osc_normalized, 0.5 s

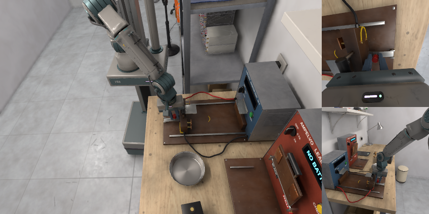R 451 298 54, -1 13 -99, 8 -99 -13, 19. Camera 979 369 791, -61 -15 -77, -10 99 -11

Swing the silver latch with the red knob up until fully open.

[0.014, -0.127, 0.101, 0.003, -0.008, -0.009, 0.45]
